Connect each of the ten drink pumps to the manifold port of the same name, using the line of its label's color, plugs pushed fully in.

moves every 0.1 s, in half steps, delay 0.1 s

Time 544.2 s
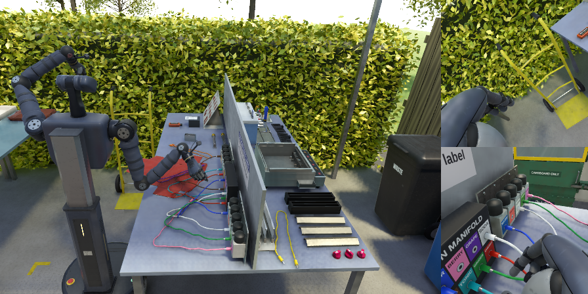C527 R487732604561579508514500401010t515529624i515565625m506543574r490540566l479539559e394742600 L278624714500600500507500400096t515512623i521394624m504394625r487393622l472396602e221616651

hold
Re496502510
Re487504542
Re478504577
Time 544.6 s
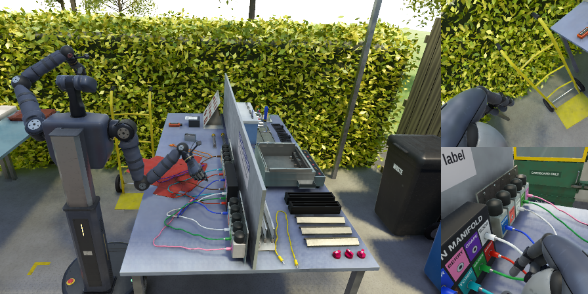C527 R487732604561579508514500401010t515529624i515565625m506543574r490540566l479539559e394742601 L278624714500600500507500400096t515512623i521394624m504394625r487393622l472396602e221616651

Re476500593
Re479494596
Re482486594
Re485478595
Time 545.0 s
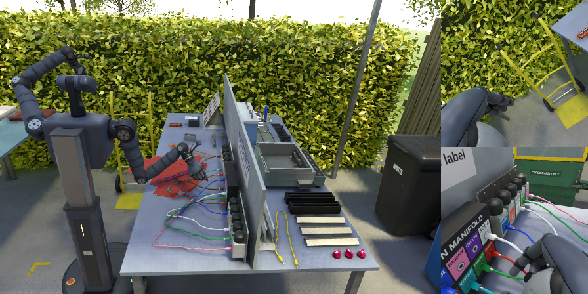C527 R487732604561579509514500401010t515529624i515565625m506543574r490540566l479539559e389742620 L278624714500600500507500400096t515512623i521394624m504394625r487393622l472396602e221616651

Re487472595
Re492464592
Re497458589
Re501452587
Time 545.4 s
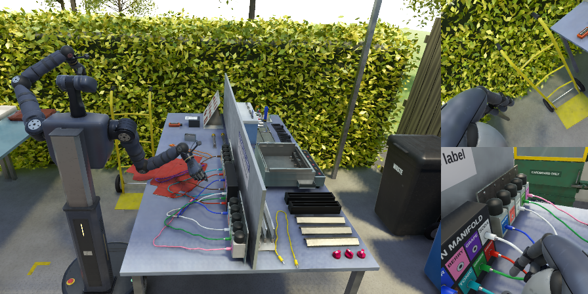C527 R487732604561579509514500401010t515529624i515565625m506543574r490540566l479539559e386736640 L278624714500600500507500400096t515512623i521394624m504394625r487393622l472396602e221616651

Re504446584
Re507438578
Re512434573
Re514430569
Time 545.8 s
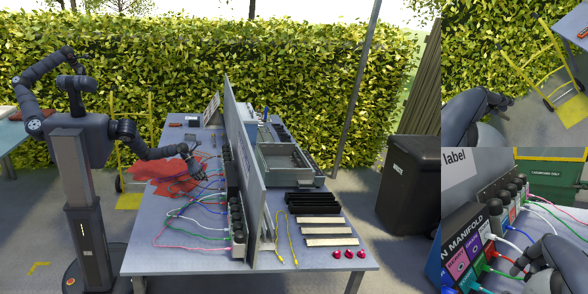C527 R487732604561579509514500401010t515529624i515565625m506543574r490540566l479539559e387724659 L278624714500600500507500400096t515512623i521394624m504394625r487393622l472396602e221616651

Re520424562
Re523420557
Re526418549
Re527418541
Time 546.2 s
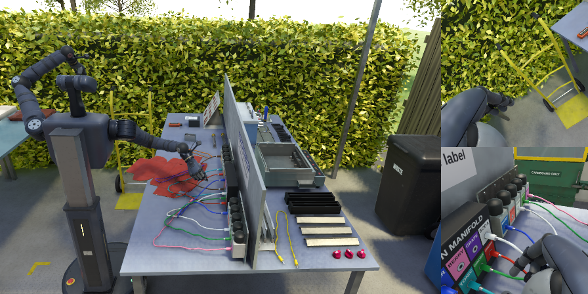C527 R487732604561579509514500401010t515529624i515565625m506543574r490540566l479539559e391707673 L278624714500600500507500400096t515512623i521394624m504394625r487393622l472396602e221616651

Re529418533
Re532418526
Re533418520
Re532422514
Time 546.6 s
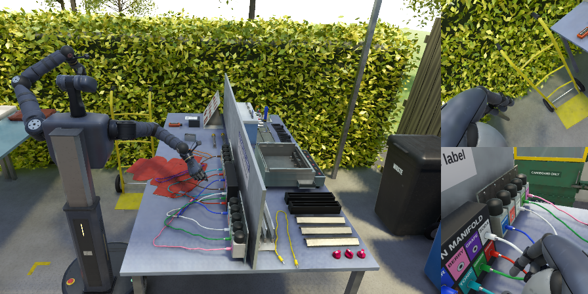C527 R487732604561579509514500401010t515529624i515565625m506543574r490540566l479539559e398689681 L278624714500600500507500400096t515512623i521394624m504394625r487393622l472396602e221616651

Re531428507
Re528434505
Re527444499
R498500498500498500500e521464496
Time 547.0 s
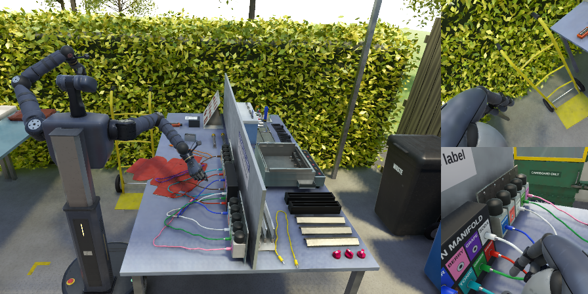C527 R487732604561579509514500401010t515529624i515565625m506543574r490540566l479539559e404673683 L278624714500600500507500400096t515512623i521394624m504394625r487393622l472396602e221616651

R493504495500490502500e505508497
R485508493499482506500e486552498
R477510490499474508500e479582492
R470514485499470508500e480592484
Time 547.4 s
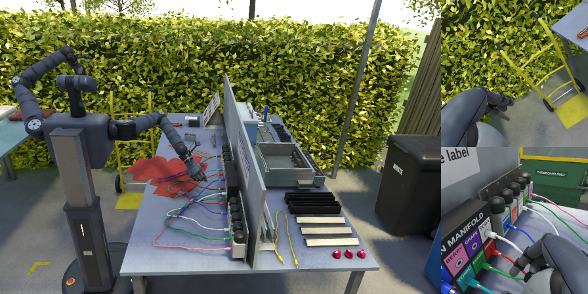C527 R486733603559580513521500402010t515529624i515565625m506543574r490540566l479539559e405673683 L278624714500600500507500400096t515512623i521394624m504394625r487393622l472396602e221616651

R466518484499468506500e484592477
R464518484500468502500
R464520484503468496500
R466520484508468491500
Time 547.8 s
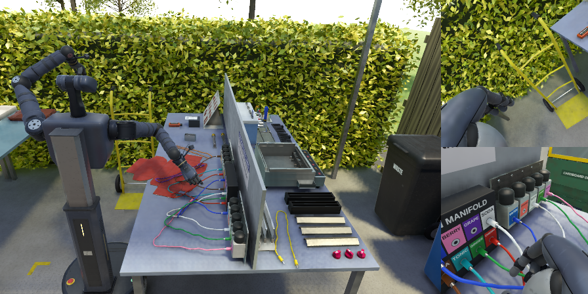C527 R478736600551582525544500410010t515529624i515565625m506543574r490540566l479539559e401694678 L278624714500600500507500400096t515512623i521394624m504394625r487393622l472396602e221616651

R470520485510470488500
R474522485511472486500
R478526488508470487500
R480526488505468493500
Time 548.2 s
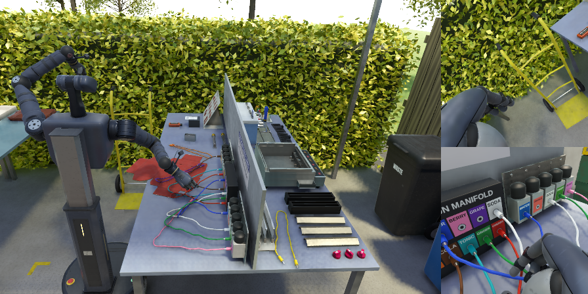C527 R472740598550577539561501421010t515529624i515565625m506543574r490540566l479539559e398713667 L278624714500600500507500400096t515512623i521394624m504394625r487393622l472396602e221616651

R482526489500470500500
R481526491495472507500
R481532493488474512500
R481538493484480511500
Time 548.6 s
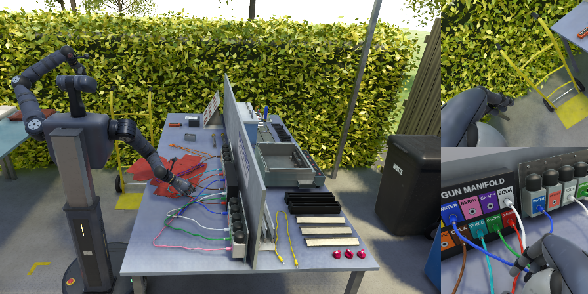C527 R467747596539576552580500440010t515529624i515565625m506543574r490540566l479539559e395726654 L278624714500600500507500400096t515512623i521394624m504394625r487393622l472396602e221616651

R483544493489488506500
R485542493495496503500e483506495
R490524496
hold
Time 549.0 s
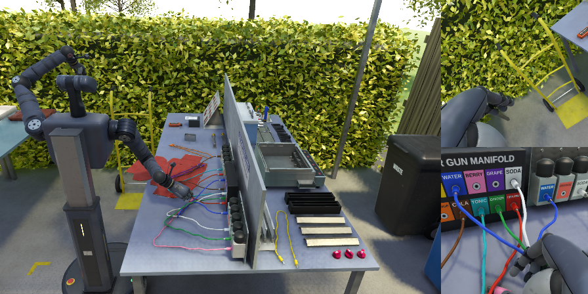C527 R463755594530582549586500448010t515529624i515565625m506543574r490540566l479539559e390730650 L278624714500600500507500400096t515512623i521394624m504394625r487393622l472396602e221616651

hold
R509520506502500500500
R515538509504502501500
R513538506
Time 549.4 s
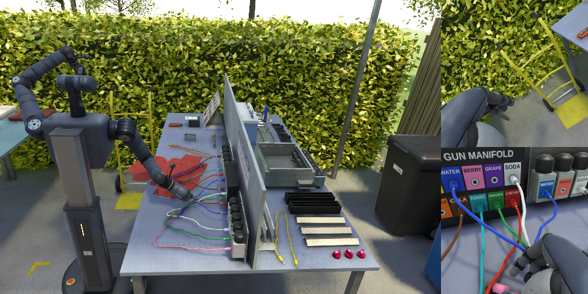C527 R462758594530582549585500448010t515529624i515565625m506543574r490540566l479539559e390730650 L278624714500600500507500400096t515512623i521394624m504394625r487393622l472396602e221616651

R508532503502500500500
R502528500
R498524500
R498514500
